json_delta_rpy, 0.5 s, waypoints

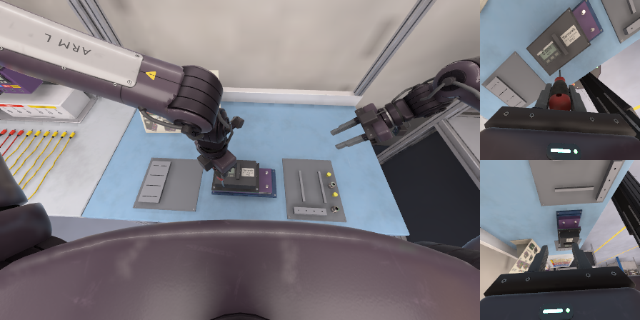R 447 -327 263, 0 67 -75, -100 0 1, 48. L 337 61 246, 0 0 -100, -72 -70 0, 33. Base. Head 0 60. Camera 122 -3 692, 49 0 -87, 0 -100 0

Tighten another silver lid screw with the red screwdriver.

{"right": {"position": {"x": -0.1, "y": 0.3, "z": 0.1}}, "left": {"position": {"x": -1.6, "y": -46.8, "z": -0.2}, "rotation": {"roll": -0.3, "pitch": -0.1, "yaw": 63.8}, "grip": 0.00}}
